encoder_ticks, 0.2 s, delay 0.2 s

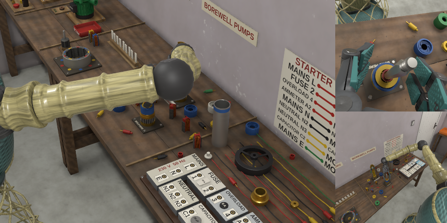R joints 110 47 53 99 -38 -72 -105, 669 -190 132, -44 43 -79, 70 71 0, 66. Torso joints 638. Base. Camera -386 -1409 1248, 56 58 -59, 72 -70 -1
3302,2579,2653,3171,1612,1226,856,66,638,0,0,2048

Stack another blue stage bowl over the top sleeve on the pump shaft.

3319,2581,2657,3128,1627,1175,836,66,638,0,0,2048
